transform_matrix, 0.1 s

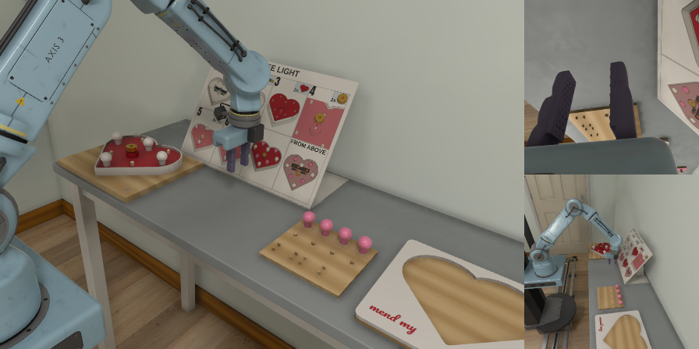R 589 -55 891, 0 0 -100, 100 -3 0, 34. Base. Camera -74 -570 1303, 73 50 -47, 60 -80 6
matrix: 0.026 1.000 0.001 0.589 1.000 -0.026 -0.004 -0.055 -0.004 0.001 -1.000 0.891; gripper: 0.034
base: 0.000 0.000 0.000

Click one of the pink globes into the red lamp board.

matrix: 0.028 1.000 0.000 0.589 1.000 -0.028 -0.006 -0.111 -0.005 0.000 -1.000 0.891
